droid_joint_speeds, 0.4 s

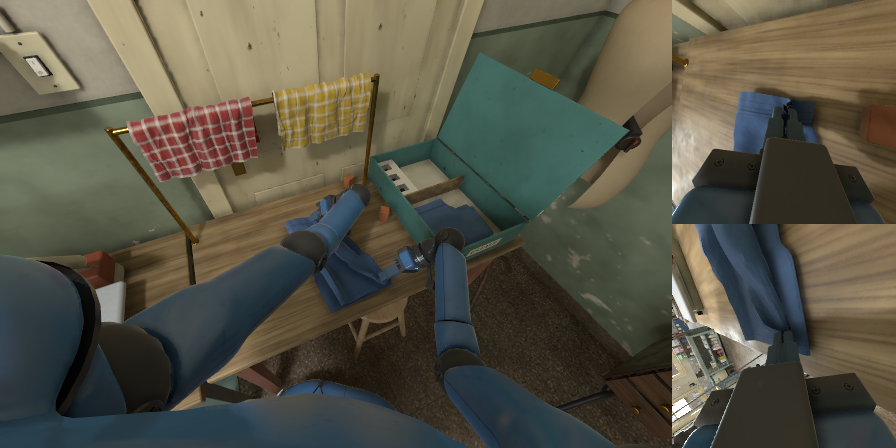R joints -1 18 79 44 -108 -22, 493 -58 35, -24 66 -71, 45 -58 -68, 3. L joints -15 48 28 -43 -85 51, 674 209 38, 9 67 -73, 51 -66 -55, 9. Torso joints 663. Base. Head 12 53. Camera 103 15 782, 59 12 -79, 20 -98 0

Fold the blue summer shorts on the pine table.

[0.00, -0.01, 0.00, 0.00, 0.00, 0.00, 0.73, 0.00, 0.01, -0.03, 0.00, 0.01, 0.01, 0.70, 0.000, 0.000, 0.000, 0.000, 0.00, 0.00]
